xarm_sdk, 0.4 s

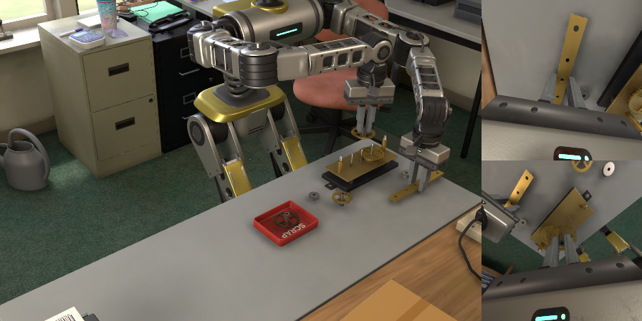R 422 -7 922, 0 0 -100, -54 -84 0, 12. L 560 57 798, 0 0 -100, -100 0 0, 22. Base. Camera 1232 -1039 1634, -66 52 -54, 62 79 0
right.set_servo_cartesian([421.6, -6.7, 921.9, 179.8, -0.1, -32.4])
right.set_gripper_position(90)
left.set_servo_cartesian([560.3, 57.5, 798.2, -179.9, 0.1, -89.9])
left.set_gripper_position(168)
base.move(0.0, 0.0, 0.0)

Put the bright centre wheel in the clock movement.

right.set_servo_cartesian([420.1, -1.2, 893.7, 180.0, 0.0, -32.5])
right.set_gripper_position(2)
left.set_servo_cartesian([560.1, 57.2, 798.9, -179.9, 0.1, -89.8])
left.set_gripper_position(1)
